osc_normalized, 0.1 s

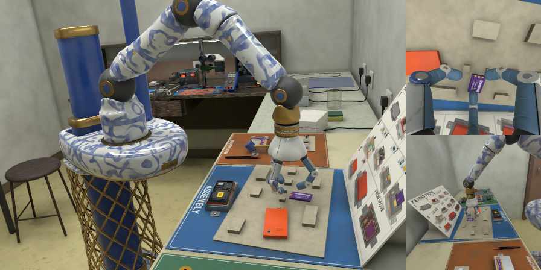R 552 168 34, -1 0 -100, -7 100 0, 45, tips 0 -30 132, 27 15 132, -26 15 132. Base. Camera 1035 -498 474, -73 61 -32, 66 74 -10

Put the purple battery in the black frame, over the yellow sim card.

[0.043, 0.042, -0.013, 0.007, -0.006, -0.087, 0.37, 0.000, 0.000, 0.000, 0.000, 0.000, 0.000, 0.000, 0.000, 0.000, 0.000, 0.000, 0.000]
